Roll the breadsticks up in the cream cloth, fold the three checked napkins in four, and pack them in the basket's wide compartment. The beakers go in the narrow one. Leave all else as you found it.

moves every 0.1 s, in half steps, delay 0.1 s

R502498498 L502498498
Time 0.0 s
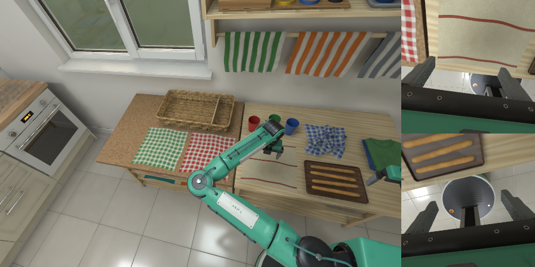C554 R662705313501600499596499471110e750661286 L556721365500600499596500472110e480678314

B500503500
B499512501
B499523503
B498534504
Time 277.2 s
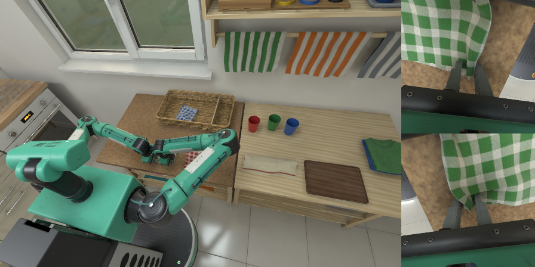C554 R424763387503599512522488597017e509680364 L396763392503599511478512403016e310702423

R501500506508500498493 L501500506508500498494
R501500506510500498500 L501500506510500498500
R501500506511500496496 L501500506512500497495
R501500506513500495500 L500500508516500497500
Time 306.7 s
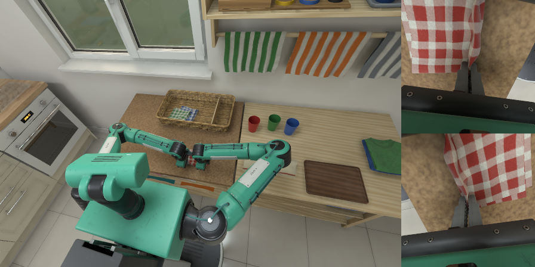C554 R476763376503599512524487596004e561684346 L448764382503599512476513404003e360705407

L498502500500500500504
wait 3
R500494498 L498494500
R500486498 L498486500502500502500
R498470498502500500500e497478503 L498470500
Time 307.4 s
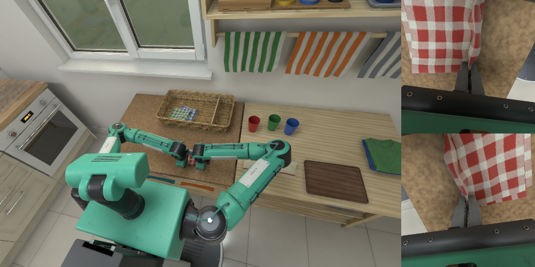C554 R476762376503599512524487596004e561683346 L448763383503599512476513404003e360704408

R496456501 L498454500502500500500e502468508
R497448505504500499500 L500444508504500499500e500462508
R500442510 L501440514504500499500
R503440514503500497500 L502440518504500499500
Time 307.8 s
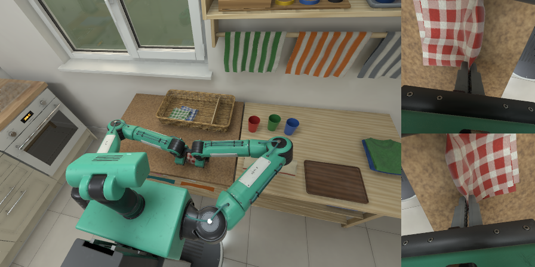C554 R476752377503599515524485596004e561675346 L448753384504599515476515404003e360697409

R502442520503500497500 L503440522504500499500
R503444524504500499500 L503444524504500499500
R503446526 L503446526
R504448528502500500500 L504448530502500500500
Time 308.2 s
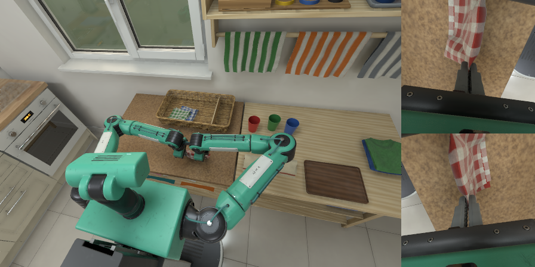C554 R477740382504598517524482596004e562669345 L449740389504598517476518405003e360690410

R505448532504500499500 L505448532504500499500
R505456532 L504454530
R504462528 L504462528
R502474520 L503474522502500500500
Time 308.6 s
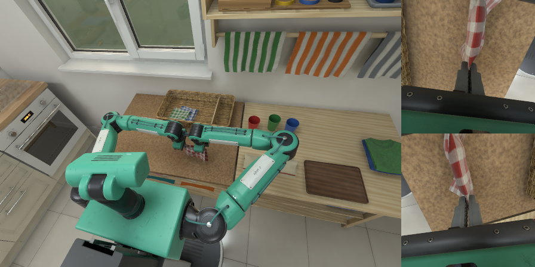C554 R478730389504598519524481595004e561664345 L450730396505598519476519405003e359684411

R501484512502500500500 L501484512
R501492504
R500496500 L500498500
hold
